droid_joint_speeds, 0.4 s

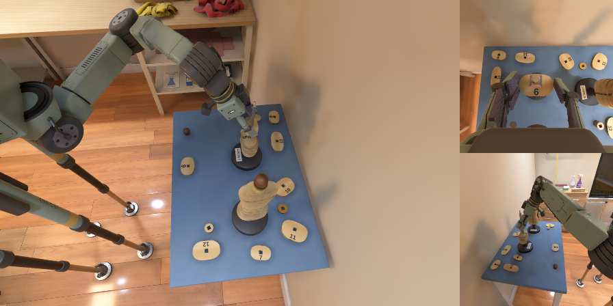R joints -34 103 71 113 97 86 122, 726 -223 992, 48 -20 -86, -39 -92 -1, 65. Torso joints 603. Base. Camera 465 -552 1518, 26 44 -86, 87 -49 1

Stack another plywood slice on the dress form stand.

[-0.03, -0.11, 0.19, 0.13, 0.18, -0.13, -0.09, 0.51, 0.000, 0.000, 0.000, 0.000]
